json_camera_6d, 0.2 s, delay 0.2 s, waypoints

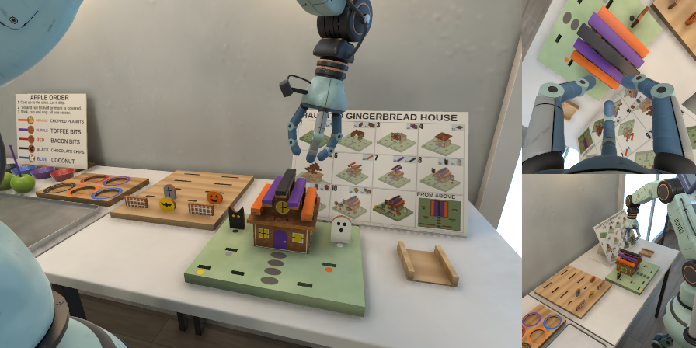R 102 -44 586, -19 94 29, 10 -27 96, 43, tips 0 -30 146, 26 15 147, -25 15 147. Base. Camera 373, -2 -94 -34
{"arm": {"position": [0.102, -0.044, 0.586], "rotation": [-0.976, -0.216, 0.042, 0.102, -0.275, 0.956], "gripper": 0.043, "thumb": [0.000, -0.030, 0.146], "index": [0.026, 0.015, 0.147], "middle": [-0.025, 0.015, 0.147]}, "base": [0.000, 0.000, 0.000]}

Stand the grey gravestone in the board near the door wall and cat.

{"arm": {"position": [0.005, -0.041, 0.643], "rotation": [-0.986, -0.071, -0.149, -0.121, -0.298, 0.947], "gripper": 0.043, "thumb": [0.000, -0.031, 0.146], "index": [0.025, 0.015, 0.146], "middle": [-0.025, 0.015, 0.146]}, "base": [0.001, 0.000, 0.000]}
